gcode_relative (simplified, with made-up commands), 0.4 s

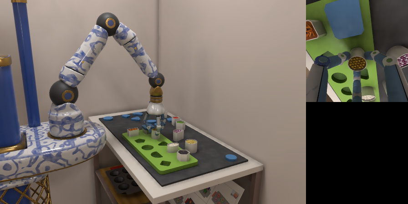R 467 -22 64, -2 0 -100, 74 -68 -1, 35, tips 0 -25 146, 22 13 147, -22 13 146. Base. Camera -84 -1091 542, 43 86 -27, 89 -45 0

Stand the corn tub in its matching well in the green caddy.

G91 G1 X0.3 Y0.3 Z-12.5 A0.0 B0.0 C0.0 S19.6
